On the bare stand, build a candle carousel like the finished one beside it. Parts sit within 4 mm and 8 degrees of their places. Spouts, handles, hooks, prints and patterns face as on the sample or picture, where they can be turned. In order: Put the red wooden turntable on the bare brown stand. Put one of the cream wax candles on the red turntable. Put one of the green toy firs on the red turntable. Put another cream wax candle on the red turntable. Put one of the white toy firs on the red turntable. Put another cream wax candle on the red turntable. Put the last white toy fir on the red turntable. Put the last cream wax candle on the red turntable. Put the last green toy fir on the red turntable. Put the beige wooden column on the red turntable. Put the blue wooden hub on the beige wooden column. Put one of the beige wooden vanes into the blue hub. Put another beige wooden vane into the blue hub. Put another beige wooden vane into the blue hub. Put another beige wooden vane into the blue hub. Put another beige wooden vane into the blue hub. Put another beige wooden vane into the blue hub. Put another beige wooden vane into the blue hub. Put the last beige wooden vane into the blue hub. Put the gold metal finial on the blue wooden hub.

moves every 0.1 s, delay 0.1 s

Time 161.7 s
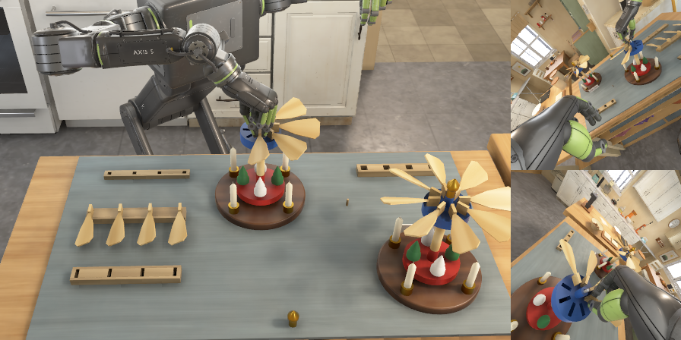C541 R502699499505599486600494492000t516540624i518555625m507545562r490543556l478542551e402662516 L565678587500600499494501600033t515477624i524429625m506430626r490460566l479461560e588679664

R500501501
hold
R499500501500500500500
hold
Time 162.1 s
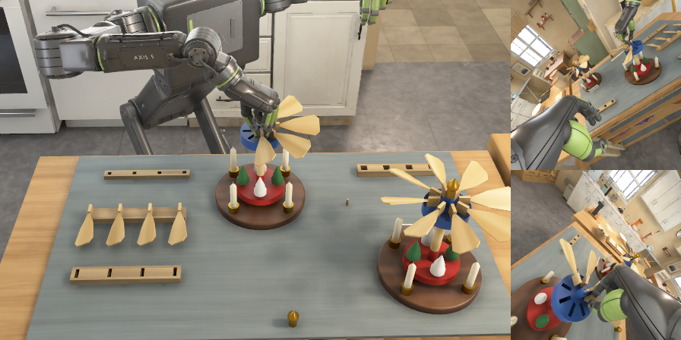C541 R503700499505599487600494496000t516540624i518555625m507545562r490543556l478542551e402663515 L565678587500600499494501600033t515477624i524429625m506430626r490460566l479461560e588679664

hold
Rt504517493i502483492
Rt501506498i500494498
Rt500499500i500501500
Rt500497500i499503500
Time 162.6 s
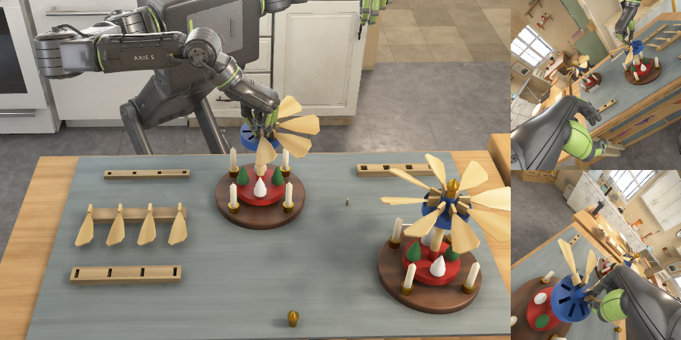C541 R503700499505599487600494496000t516539624i518556625m507545562r490543556l478542551e402663515 L565678587500600499494501600033t515477624i524429625m506430626r490460566l479461560e588679664

Rt500495500i500504500
hold
hold
Rt500499500i499501500
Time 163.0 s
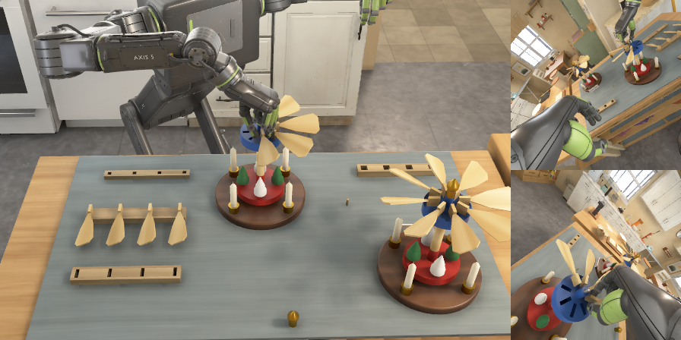C541 R502699499505599487600494496003t515534624i518560625m507545562r490543556l478542551e402663515 L565678587500600499494501600033t515477624i524429625m506430626r490460566l479461560e588679664

R499498501
R498488501
R496478501t500499500m500499503r500498502l500499502
R488479500m500499504r500499504l500499503
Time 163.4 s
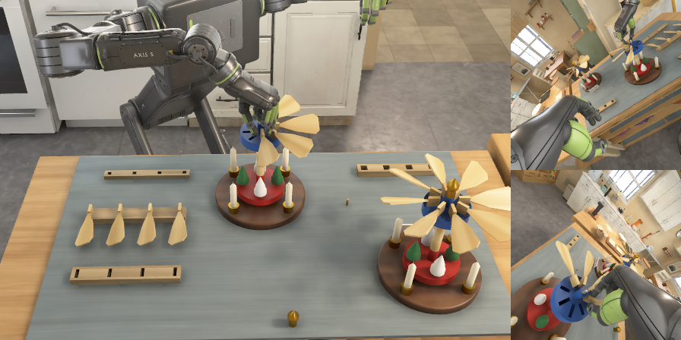C541 R502695499505599487600494496003t516534624i517560625m507544563r490543556l478542551e402661516 L566678587500600499494501600033t515477624i524429625m506430626r490460566l479461560e588679664

R477487498501499500500i499501500m500499508r500499503l501498506
R465502494503499500500t500499500r500499506l500499504
R457517490504499501500r500500504l500500502e466518505
R455528488505499502500m500500502r500500504l500500502e465521507
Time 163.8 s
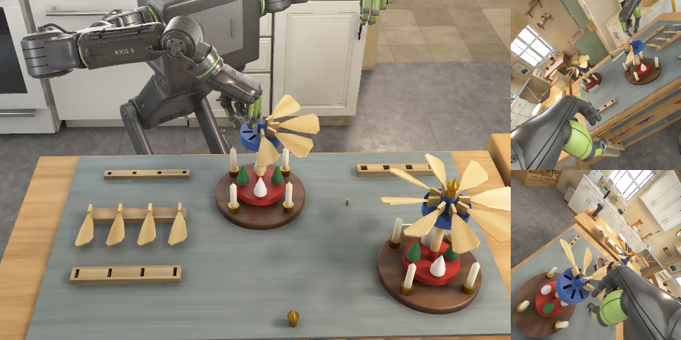C541 R488696497504599490600495497005t515533624i516561625m507543571r490541562l478540556e391666518 L566678587500600499494501600033t515477624i524429625m506430626r490460566l479461560e588679664

R458534488505499501500m500500502r500500502
R462538488506498502500m500500502r500500502
R465540489506498502500m499500502r500499501l500500501
R468541490506498502500m499500502r500499501
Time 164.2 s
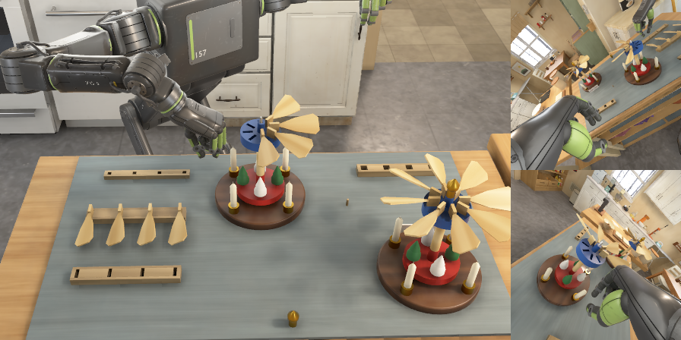C541 R471712492502600499600498499005t515533624i516561625m507543573r490541565l478540558e379677521 L565678587500600499494501600033t515477624i524429625m506430626r490460566l479461560e588679664

R469542492506498502500r500499501
R471543495505499501500l501499501
R475542497504499501500e488512507
R484535499503499501500
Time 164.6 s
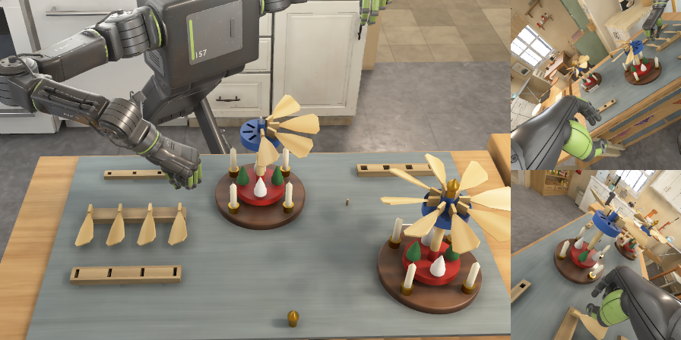C541 R459732489500600507600500501005t515533624i516561625m506543574r490540566l479539559e373684524 L565677587500600499494501600033t515477624i524429625m506430626r490460566l479461560e588679664

R493526500
R498514501
R500503501500500500500
hold
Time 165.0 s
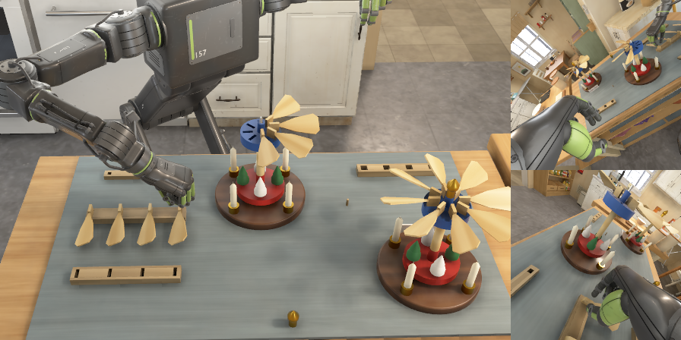C541 R457739489500600508600500501005t515533624i516561625m506543574r490540566l479539559e372686524 L565678587500600499494501600033t515477624i524429625m506430626r490460566l479461560e588679664

hold
R500499501
hold
R501499502
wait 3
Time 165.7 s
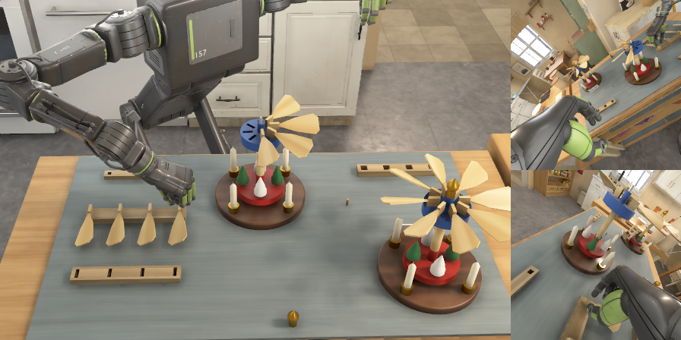C541 R457739489500600508600500501005t515533624i516561625m506543574r490540566l479539559e372686524 L565678587500600499494501600033t515477624i524429625m506430626r490460566l479461560e588679664

R500504500
R501510500
R500512500
R500510501
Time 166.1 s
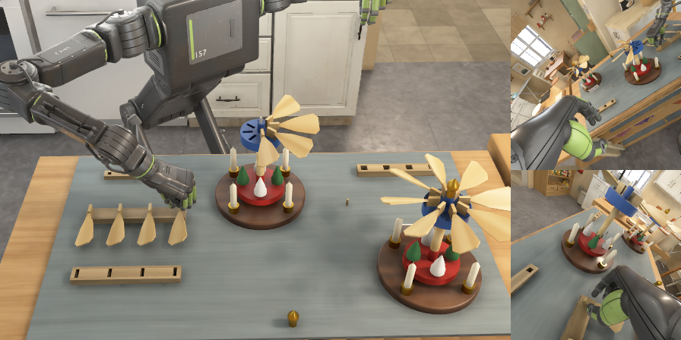C541 R457743489500600508600500502005t515533624i516561625m506543574r490540566l479539559e373687524 L565678587500600499494501600033t515477624i524429625m506430626r490460566l479461560e588679664

R499505501
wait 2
R500499501
Rt499504500i500495500
hold
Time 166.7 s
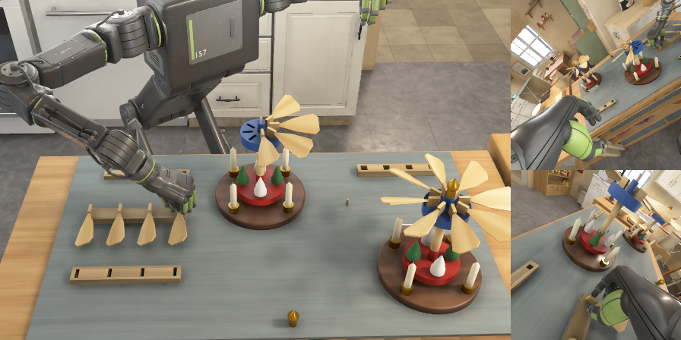C541 R457744489500600508600500501005t515533624i516561625m506543574r490540566l479539559e373688524 L565677587500600499494501600033t515477624i524429625m506430626r490460566l479461560e588679664

Rt500504500i501495500
Rt500504500i500495500
Ri500495500
Rt501500500i500498499
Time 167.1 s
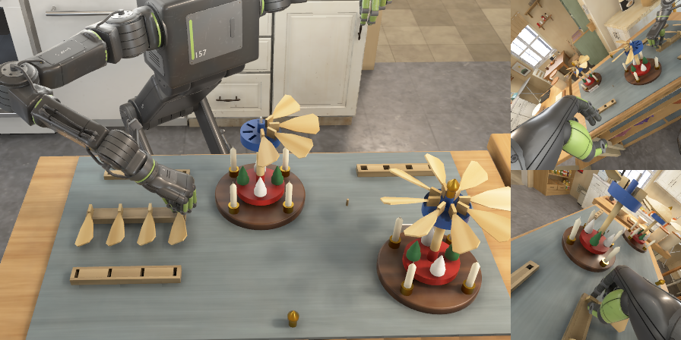C541 R457745489500600508600500501000t515537624i516556626m506543574r490540566l479539559e373688524 L565678587500600499494501600033t515477624i524429625m506430626r490460566l479461560e588679664

Rt501505498i502493497m500500499r500500499
Rt501512496i502488495m501500497r500500497l500500497
R500497501t501515494i502486494l501500497
R500486501t501514495m500500497r500500497
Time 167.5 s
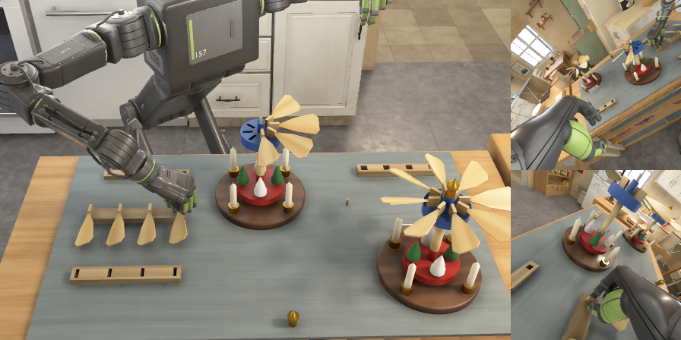C541 R457745489500600508600500501000t515538624i516554625m506543572r490540564l479539558e373688524 L565678587500600499494501600033t515477624i524429625m506430626r490460566l479461560e588679664

R501473501i503486494m500500497r500500497l501501498
R507461504500502500500m500500497l500500498
R515454508499505500500t502514495m500500497r500500497l500500498e505485498
R521451512499509500500m500500497r500500497l500500498e506481498
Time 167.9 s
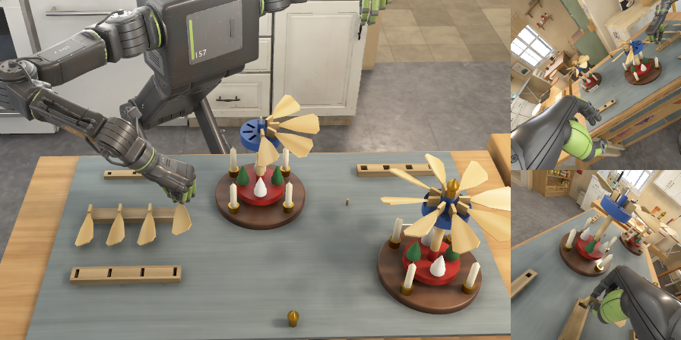C541 R460732490500600508600500499000t515538624i518554625m506543569r491540561l479540555e373684523 L565677587500600499494501600033t515477624i524429625m506430626r490460566l479461560e588679664

R523451514499513500500
R525452514498516499500m500500497r500501498l500501498
R526453513497519499500
R529454513497522499500
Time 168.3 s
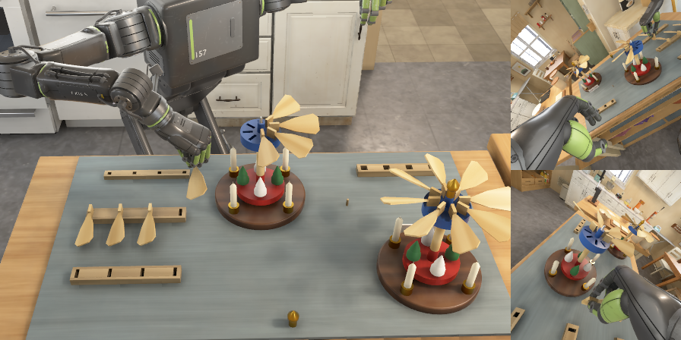C541 R471711495502600505598499478000t515538624i518554625m506543565r491540558l479540552e377675522 L565678587500600499494501600033t515477624i524429625m506430626r490460566l479461560e588679664

R531457512497524498500t503514495m500501498r499501499l500501499e523467497
R536461511497525498500
R539467509497524499500
R538478506498519499500m500501499r500501499l500501499
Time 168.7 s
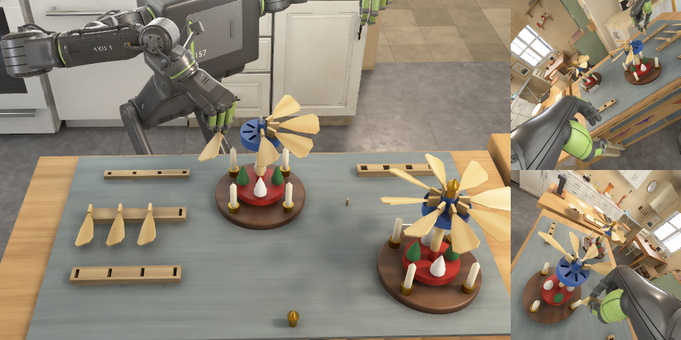C541 R486693500505600499584495446000t515538624i518554625m506544563r490541557l478541551e391660521 L565678587500600499494501600033t515477624i524429625m506430626r490460566l479461560e588679664

R532491503499514498500
R519504501499508499500
R507513501
R500510501500501499500
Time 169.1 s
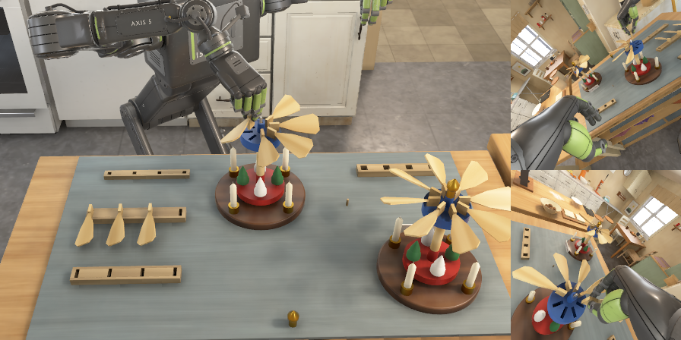C541 R498691501506600496573493432000t515538624i518554625m506545562r490542556l478542551e401655519 L566678587500600499494501600033t515477624i524429625m506430626r490460566l479461560e588679664

hold
hold
hold
Rt504514495r500501499
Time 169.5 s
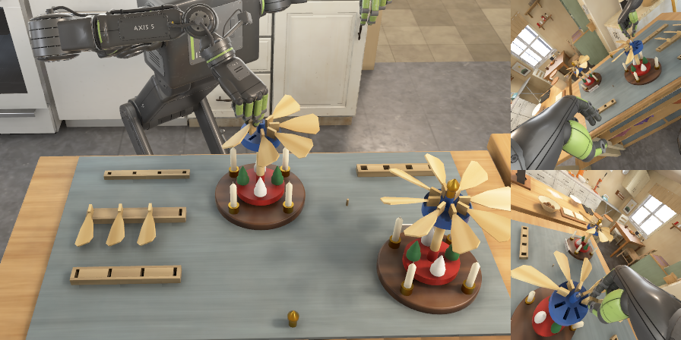C541 R498693501506600496573493432000t515538624i518554625m506545562r490542556l478542551e400656519 L565678587500600499494501600033t515477624i524429625m506430626r490460566l479461560e588679664

hold
R498499500
R497499500
hold
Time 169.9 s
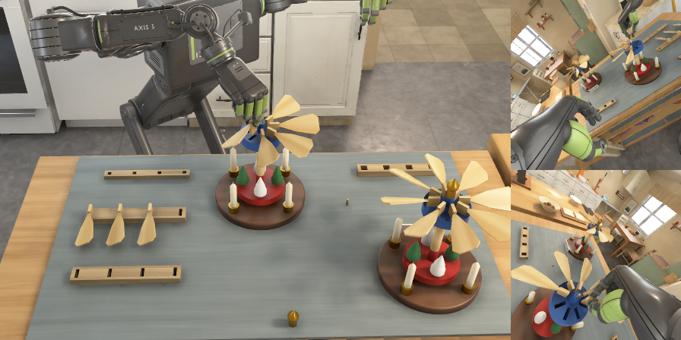C541 R498693500506600496573493432000t516538624i518554625m506545562r490543555l478542550e400656519 L566678587500600499494501600033t515477624i524429625m506430626r490460566l479461560e588679664

hold
hold
R500500500500504501500e504493502
R500501500500508502500
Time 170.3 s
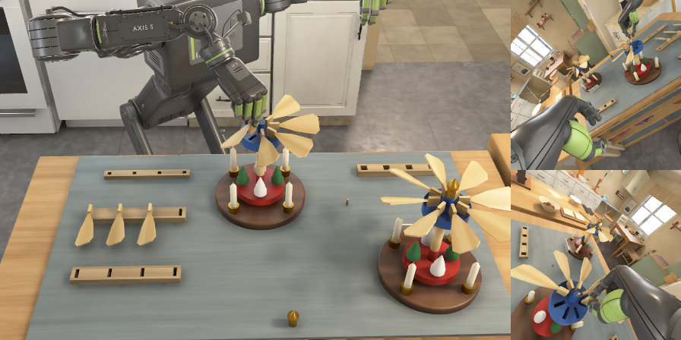C541 R497693500506600496571493430000t516538624i518554625m506545562r490543555l478542550e401655519 L565678587500600499494501600033t515477624i524429625m506430626r490460566l479461560e588679664

R499500500500509502500
R499500500500507502500
R499501501
R499503501
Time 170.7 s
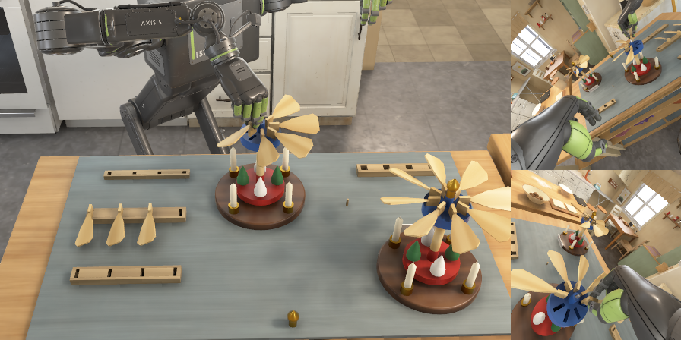C541 R498694500503600496564495423000t516538624i518554625m506545562r490543555l478542550e403652520 L566678587500600499494501600033t515477624i524429625m506430626r490460566l479461560e588679664

R498504500
R498503500t505514495
R499503501
R499505501
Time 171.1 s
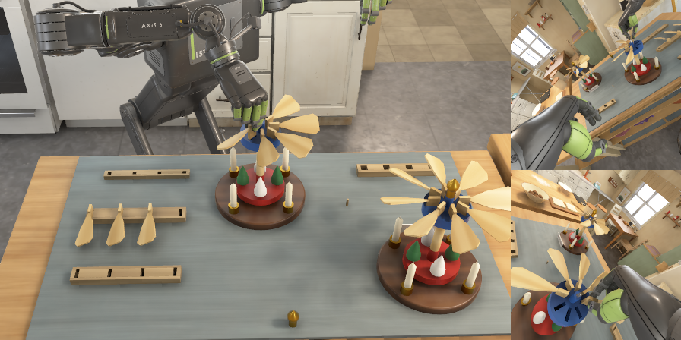C541 R498696500503600496564495423000t517538624i518554625m506545562r490543555l478542550e403653520 L565678587500600499494501600033t515477624i524429625m506430626r490460566l479461560e588679664

R499507501
R499508500
hold
hold
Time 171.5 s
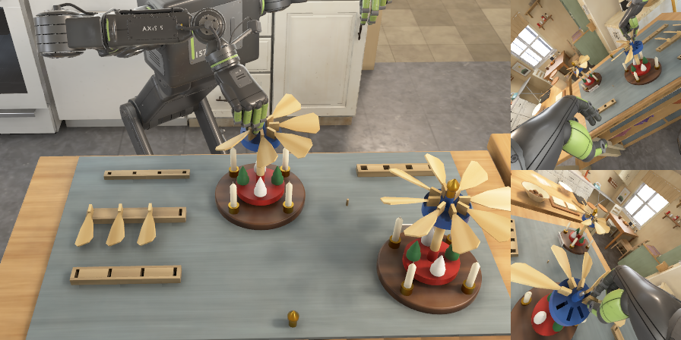C541 R498698500503600495564495424000t517538624i518554625m506545562r490543555l478542550e403654519 L565678587500600499494501600033t515477624i524429625m506430626r490460566l479461560e588679664

hold
hold
R498505501t504521491i502480491m500500501r499500500
R498508501t504522491i502479490
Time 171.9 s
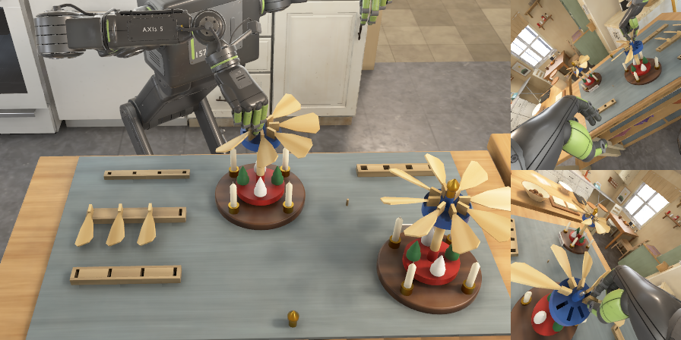C541 R498698500503600495564495424000t516539624i518554625m506545562r490543555l478542550e403654519 L565678587500600499494501600033t515477624i524429625m506430626r490460566l479461560e588679664

R498509500t505523490i503478490
R498508500
R498506500m500500499
hold
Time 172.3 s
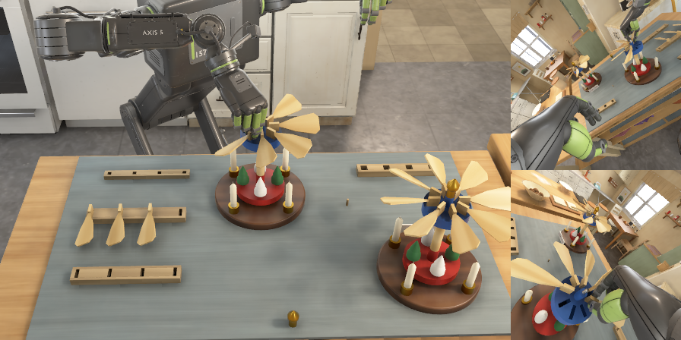C541 R497700500503600495564494424000t516539623i516554625m506545563r489543556l478542550e403655519 L565678587500600499494501600033t515477624i524429625m506430626r490460566l479461560e588679664

R499501499
R499498499
R499498500
R498498500
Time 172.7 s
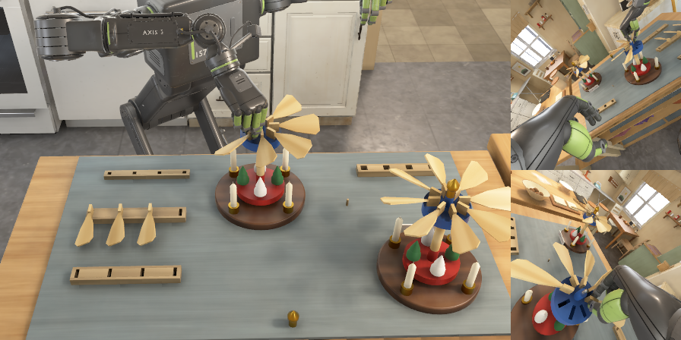C541 R498700500503600496564495424000t516539624i516553625m506545562r489543556l478542550e403655519 L566678587500600499494501600033t515477624i524429625m506430626r490460566l479461560e588679664

hold
hold
hold
R499499500
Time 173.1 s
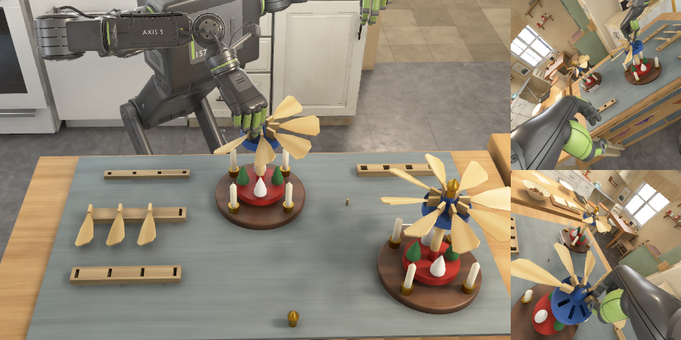C541 R497700500503600496564495424000t516539624i516553625m506545562r489543556l478542550e403655519 L566678587500600499494501600033t515477624i524429625m506430626r490460566l479461560e588679664

Rt502512496i502489496
Rt500501500i500499500
Rt500498500i500502500
Rt500496500i499504500
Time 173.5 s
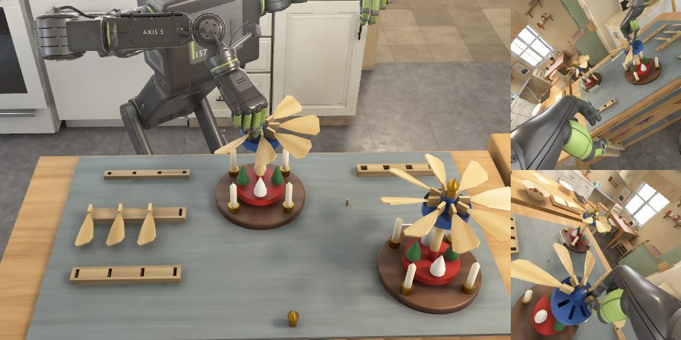C541 R497700500503600496564495423000t516537624i516555626m506545562r489543556l478542550e403655519 L566678587500600499494501600033t515477624i524429625m506430626r490460566l479461560e588679664

Rt500496499i499504499
hold
Rt500499500i499504500m500500502r500499502l500499501
Rt500499501m500498507r500498506l501498505
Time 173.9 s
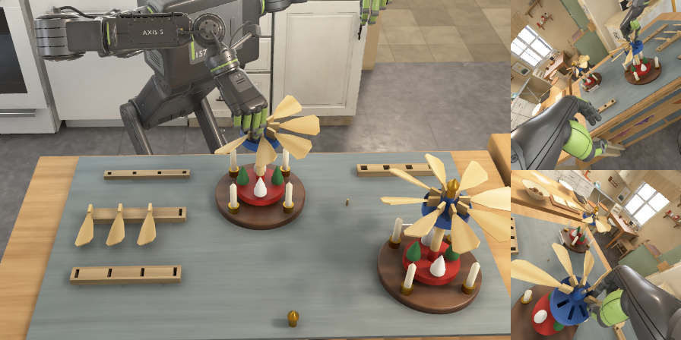C541 R497700500503600496564495423004t515533623i516559625m506545563r490542556l478542551e403655519 L566678587500600499494501600033t515477624i524429625m506430626r490460566l479461560e588679664

R499492501m500499505r500499505l500498504
R498479501i500501500m500499507r501498504l501498506e500491505
R491475500501499500500m500500505r500499505e493492507
R478482499501497500500m500500505l501499504
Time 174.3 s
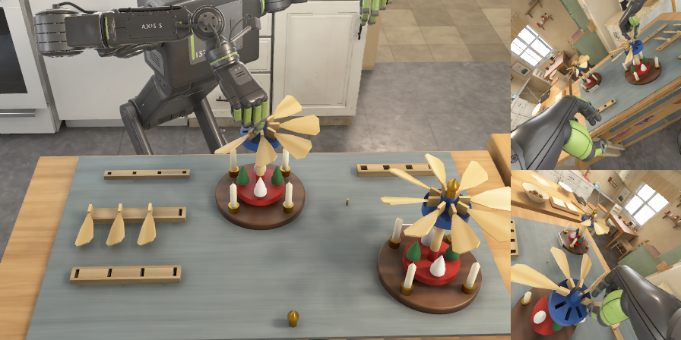C541 R496693500503600496565495424005t515533624i516561625m507543571r490540562l479539557e402652520 L566678587500600499494501600033t515477624i524429625m506430626r490460566l479461560e588679664

R464496497501493500500r500501503
R453511496501488500500m500500502
R448525493502484500500r500500501
R449532492503481500500
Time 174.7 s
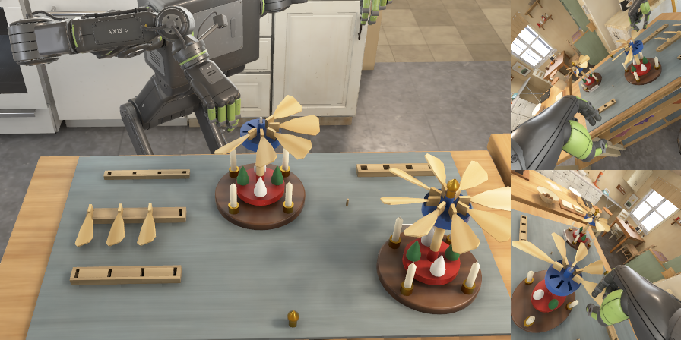C541 R478697498503600498576497435005t515533624i516561625m507543574r490540565l479539559e383664523 L565677587500600499494501600033t515477624i524429625m506430626r490460566l479461560e588679664

R452536491503478500500
R456537491503476500500
R458539490503475501500
R459540488502474501500
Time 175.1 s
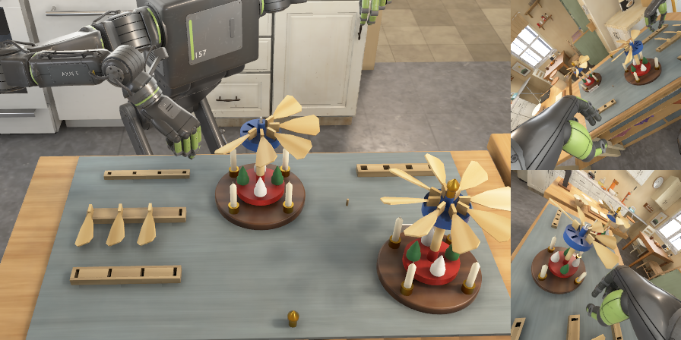C541 R458714494502600504594499465005t515533624i516561625m507543574r490540566l479539559e367681529 L565677587500600499494501600033t515477624i524429625m506430626r490460566l479461560e588679664

R461542487502475500500
R464543488502477500500
R473540491502483500500e498505503
R485533495501490501500
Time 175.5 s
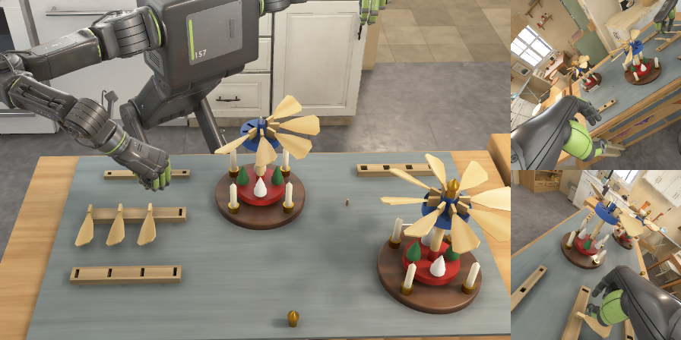C541 R442733489500600509600500497005t515533624i516561625m507543574r490540566l479539559e363687532 L565677587500600499494501600033t515477624i524429625m506430626r490460566l479461560e588679664

R494521498499495501500
R499510500
R500501501500499500500
hold
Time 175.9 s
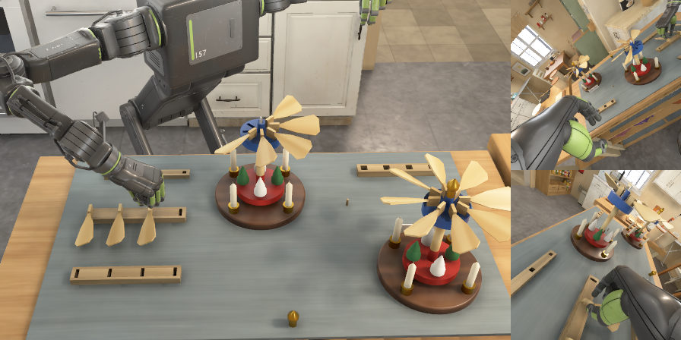C541 R441739489499600509600501502005t515533624i516561625m507543574r490540566l479539559e363688532 L565677587500600499494501600033t515477624i524429625m506430626r490460566l479461560e588679664

hold
R500505501
R500510501
R500512501
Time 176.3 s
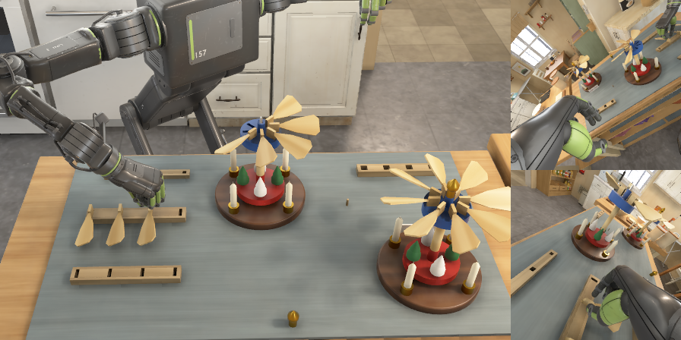C541 R441741489499600509600501502005t515533624i516561625m507543574r490540566l479539559e363688532 L565677587500600499494501600033t515477624i524429625m506430626r490460566l479461560e588679664

R500510500
R500506500
hold
R500499501
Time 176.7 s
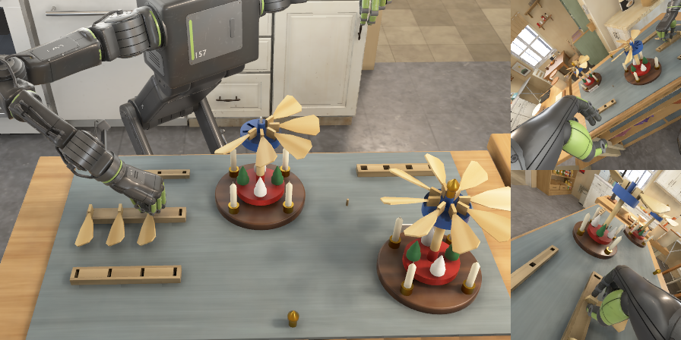C541 R441745489499600509600501502005t515533624i516561625m507543574r490540566l479539559e363688532 L565677587500600499494501600033t515477624i524429625m506430626r490460566l479461560e588679664

hold
hold
hold
R501499501
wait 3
Rt499505500i500496500
hold
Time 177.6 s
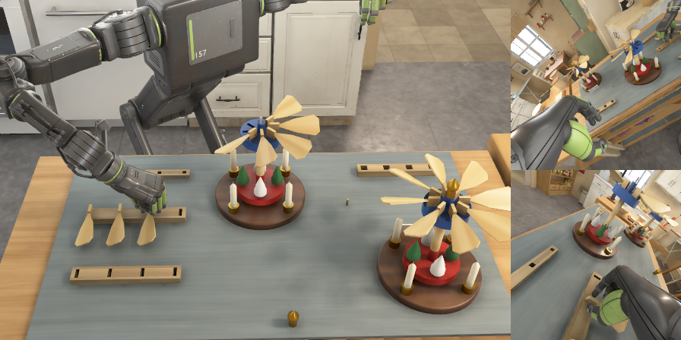C541 R441744489499600509600501502005t515533624i516561625m507543574r490540566l479539559e363688532 L565677587500600499494501600033t515477624i524429625m506430626r490460566l479461560e588679664

Rt500505500i501495500
Rt500505500i500495500
Rt500504500i500495500
Rt500502499i500498499
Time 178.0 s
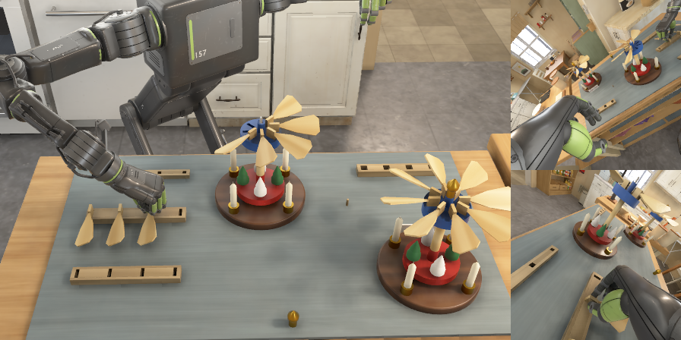C541 R441744489499600509600501502000t515538625i516557626m507543574r490540566l479539559e363688532 L565677587500600499494501600033t515477624i524429625m506430626r490460566l479461560e588679664

Rt501507497i501493497m500500499r500501499l500501499
R500499501t501513495i502488495m500500497r500500497l501500497
R500491501t502515494i503486494
R500477501499501500500m500500497r500500497l501500497
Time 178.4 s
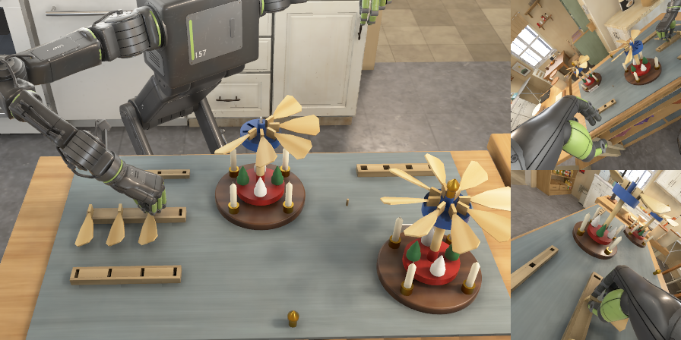C541 R441744489499600509600501502000t515539624i516555625m507544572r490540564l479539558e363688532 L565677587500600499494501600033t515477624i524429625m506430626r490460566l479461560e588679664

R506463503499509500500t502514495m500500497r500500497l501500497
R517455506499520500500m500500497
R525453509498528500500i501486495m500500497r500500497l500500498
R529457511498531500500
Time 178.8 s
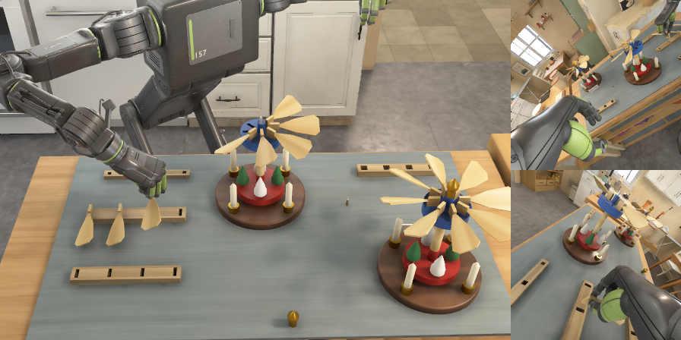C541 R446728490501600507598500481000t515540624i518555625m507544569r490540561l480539554e362687533 L565677587500600499494501600033t515477624i524429625m506430626r490460566l479461560e588679664

R531462511498532500500m500500497r500501497l500501498e510483492
R532464511498533500500e516475488
R532466511498533500500m500500497
R532467512498533500500r500501499l500501499
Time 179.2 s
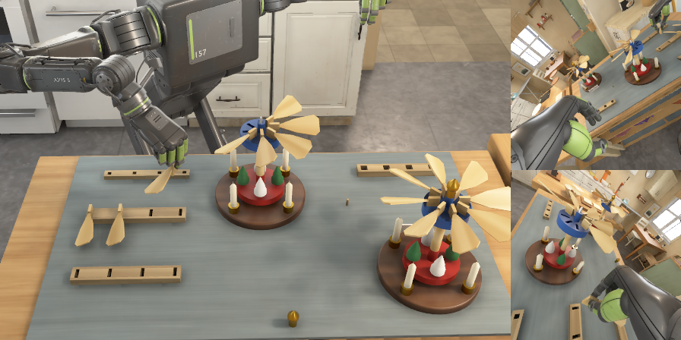C541 R459711494503600502578499438000t514540624i516555625m507544565r490540558l479540552e369677528 L565678587500600499494501600033t515477624i524429625m506430626r490460566l479461560e588679664

R534467513498533500500
R536467513498533500500m500501498
R540467514498533500500r499501499l500501499e562448491
R544467515498532500500e570447499
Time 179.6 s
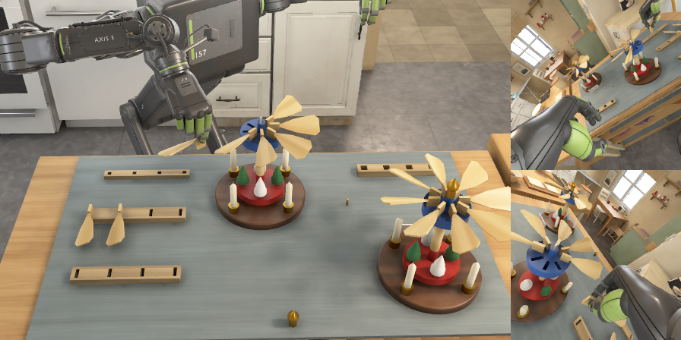C541 R475697499503600497540496408000t514540624i516555625m507544563r490541557l479541552e391657522 L565677587500600499494501600033t515477624i524429625m506430626r490460566l479461560e588679664

R543473515498528500500e570456505
R540484514499522500500e561471507
R529499510499514500500e544485506
R514513505499508499500
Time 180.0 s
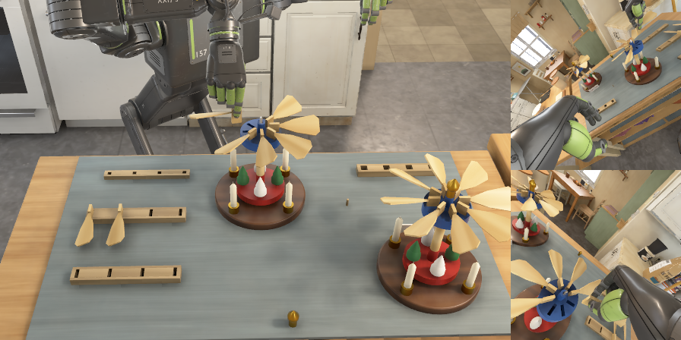C541 R494688505501600494503494400000t514540624i516555625m507545562r490542556l478542551e417643524 L566678587500600499494501600033t515477624i524429625m506430626r490460566l479461560e588679664

R502515502500504499500
R498508501
hold
hold
